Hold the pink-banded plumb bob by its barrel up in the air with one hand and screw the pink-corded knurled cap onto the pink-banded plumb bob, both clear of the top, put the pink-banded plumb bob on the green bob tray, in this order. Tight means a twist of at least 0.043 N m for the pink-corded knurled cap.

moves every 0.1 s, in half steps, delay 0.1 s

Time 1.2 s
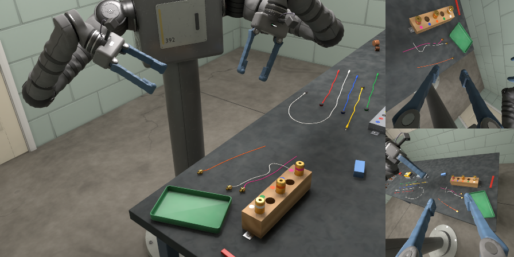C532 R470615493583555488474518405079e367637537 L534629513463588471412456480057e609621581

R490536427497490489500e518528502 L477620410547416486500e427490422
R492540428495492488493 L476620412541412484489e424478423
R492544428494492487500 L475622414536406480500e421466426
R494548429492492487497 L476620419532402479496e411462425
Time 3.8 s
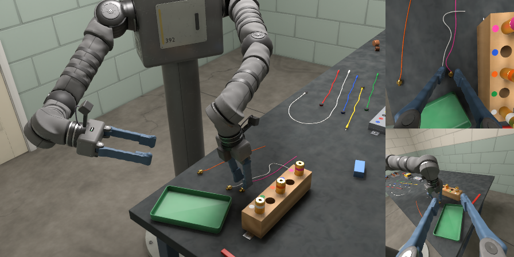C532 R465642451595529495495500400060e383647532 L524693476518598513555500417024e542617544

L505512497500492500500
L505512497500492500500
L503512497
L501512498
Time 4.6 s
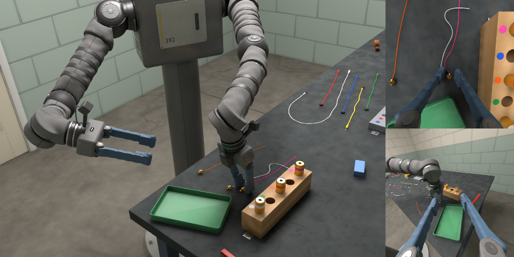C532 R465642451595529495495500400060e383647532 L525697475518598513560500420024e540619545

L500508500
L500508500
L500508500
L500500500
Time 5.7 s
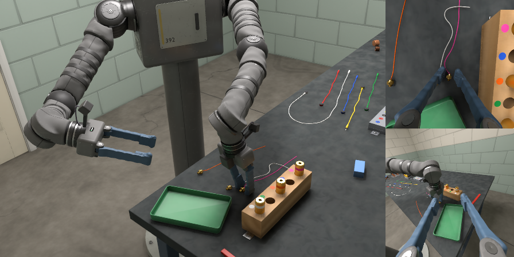C532 R465642451596529495495500400060e383647532 L525698475518598513560500420024e539619545

hold
hold
hold
R502500501
R512504502 L500494500
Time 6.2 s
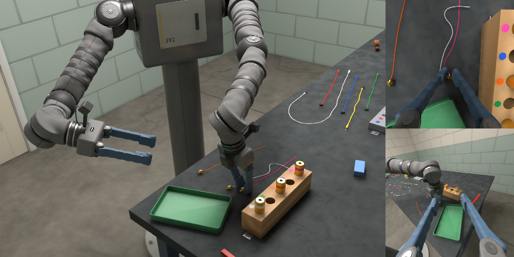C532 R465642451596529495495500400060e383647532 L525698475518598513560500420012e539619545

R523510506501500498500 L500484500
R543518510 L500470500
R562526516499500496500 L503458499499502502500
R589536523500498494500 L503442499493514508500
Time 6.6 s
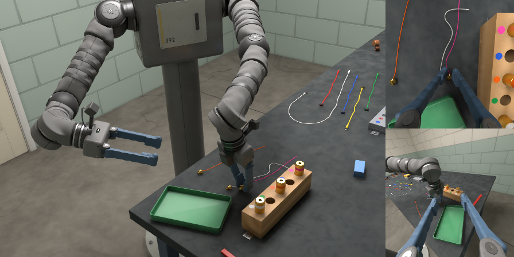C532 R470644452596528495495500400060e385649532 L525695475518598513560500420012e540618545

R609546527499498491497 L504428501487528515500
R621550529499498491500e571554515 L506420506476546522500
R623550529499500491500e577554516 L507418511468558527500
R622548531501500492500 L508418513461568529500
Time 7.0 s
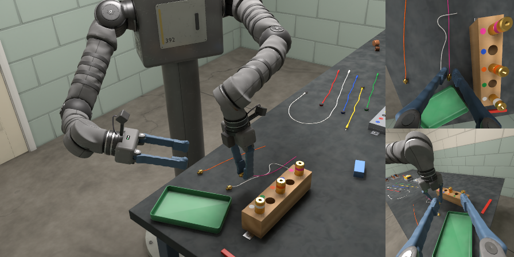C532 R488652456597524496496500400057e394657534 L525683475511599501544496410012e557613546

R624548532501500492500 L510416516455570529500
R626548533501498492500 L511414518450570526500
R626548533499498491500 L510414520445566522500
R624546532499498491500e588530520 L512412521440564516500
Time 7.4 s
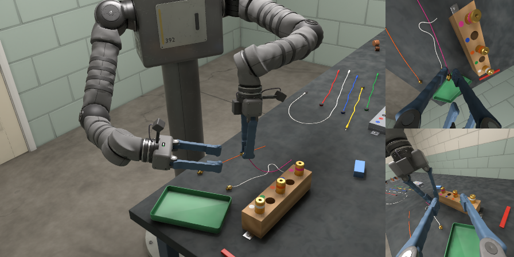C532 R510660462598519497497500400057e407664536 L527669478490596473508474404012e584614557

R620544531499500491497 L512414523439560514500
R617540528501500492500 L512412523434556510500
R613538526501500492500 L512412523432552509500
R608534524500500494500 L510412520427548506500
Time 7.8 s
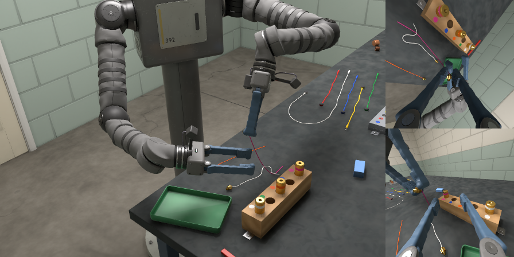C532 R531668467599514498498500400055e422668539 L529654482470579447479440423012e603619574

R602534523500500494500 L510412520425544503500
R595532518500500494500 L510412520422538500500
R587530516 L510412520420532499500
R574526511 L509416518422524500500
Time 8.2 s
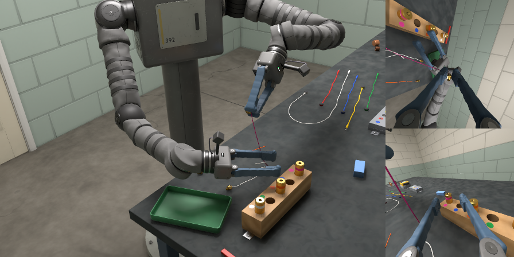C532 R548674471600509499499500400054e436668541 L531639486453551428464414463012e614626591

R560522509e555488505 L508422515427518499500
R543516503 L506438513442512498500
R529510501 L505458510458508499500
R515508501 L503478505475504500500
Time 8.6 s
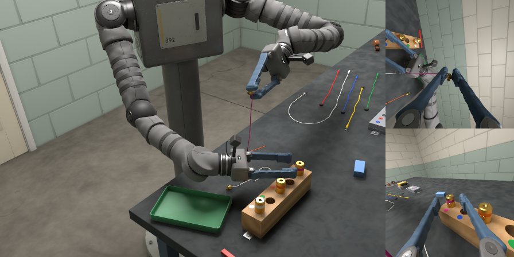C532 R558677472600509499499500400054e446666542 L532626489445521419461408503012e618632604

L500490500487502500500
R502502501
hold
hold
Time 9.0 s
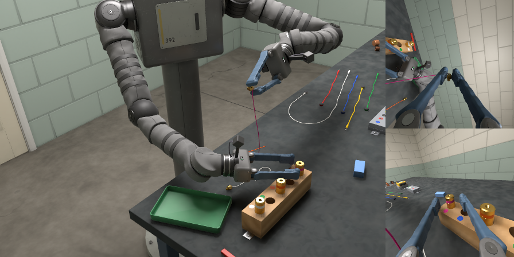C532 R560678472600509498498500400054e447666542 L532624489444514418461409511012e618634607

hold
hold
hold
hold
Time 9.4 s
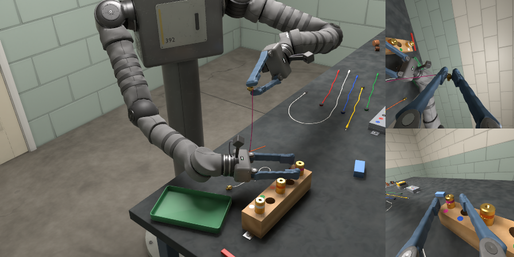C532 R560678472600509498498500400054e447666542 L532624489444514418461408511012e618634607

hold
hold
hold
hold
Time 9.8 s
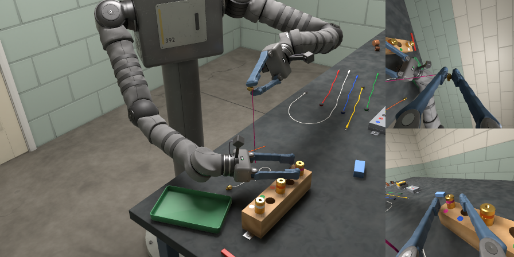C532 R560678472600509498498500400054e447666542 L532624489444514418461408511012e618634607

hold
hold
hold
hold
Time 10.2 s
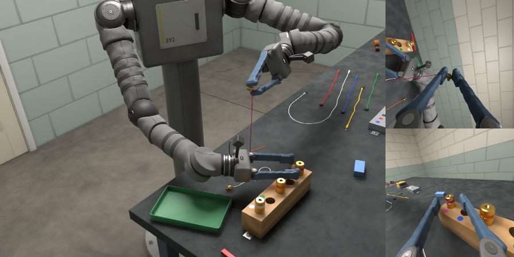C532 R560678472600509498498500400054e447666542 L532624489444514418461408511012e618634607

hold
hold
hold
hold
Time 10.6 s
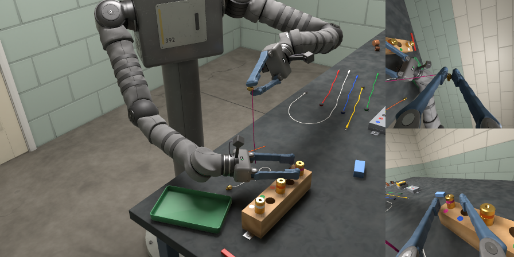C532 R560678472600509498498500400054e447666542 L532624489444514418461408511012e618634607

hold
hold
hold
hold
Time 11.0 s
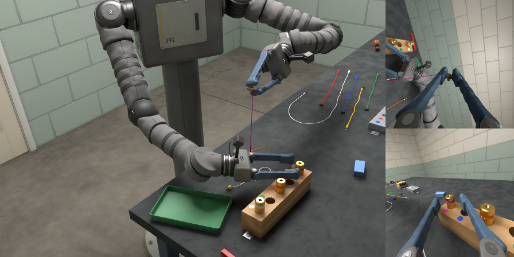C532 R560678472600509498498500400054e447666542 L532624489444514418461408511012e618634607

hold
hold
hold
hold
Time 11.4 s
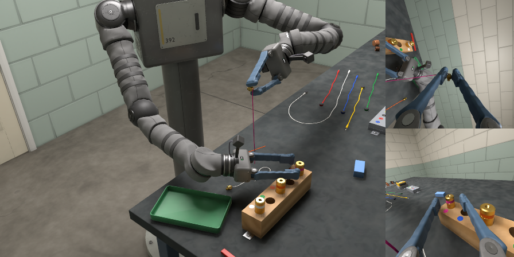C532 R560678472600509498498500400054e447666542 L532624489444514418461408511012e618634607

hold
hold
hold
hold
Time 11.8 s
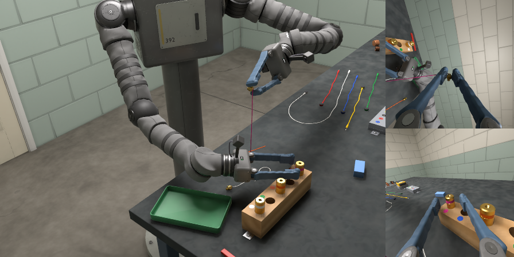C532 R560678472600509498498500400054e447666542 L532624489444514418461408511012e618634607

hold
hold
hold
hold
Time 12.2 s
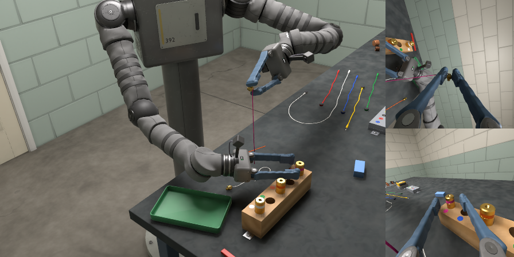C532 R560678472600509498498500400054e447666542 L532624489444514418461408511012e618634607

hold
hold
hold
hold
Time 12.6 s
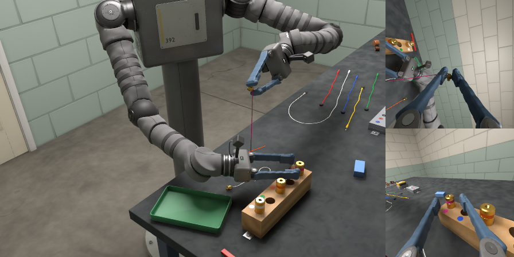C532 R560678472600509498498500400054e447666542 L532624489444514418461408511012e618634607

hold
hold
hold
hold
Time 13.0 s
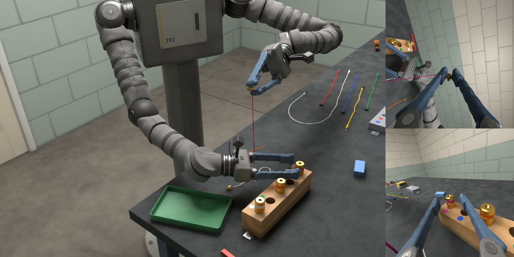C532 R560678472600509498498500400054e447666542 L532624489444514418461408511012e618634607

hold
hold
hold
hold
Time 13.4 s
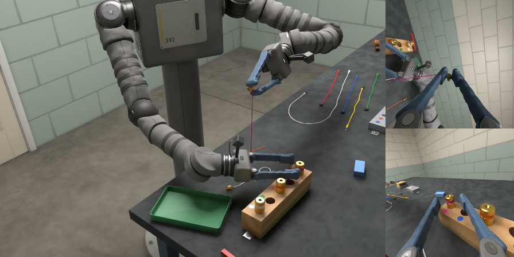C532 R560678472600509498498500400054e447666542 L532624489444514418461408511012e618634607

hold
hold
hold
R502500501
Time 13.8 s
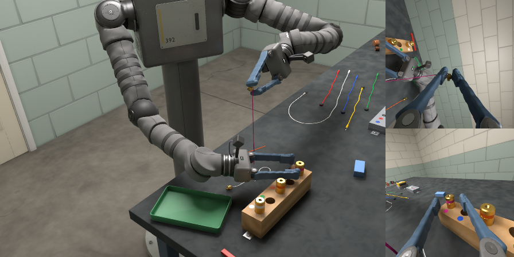C532 R560678472600509498498500400054e447666542 L532624489444514418461408511012e618634607

R506500500500500500496
R511502499
R515502499500500500493
R515502499
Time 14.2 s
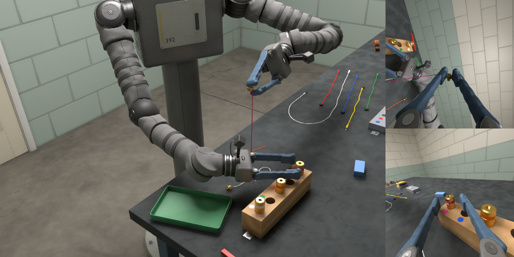C532 R561678472600509498498500400054e448665541 L532624489444514418461408511012e618634607

R515502499
R515502499500500500497
R515504501500500500494
R515502501
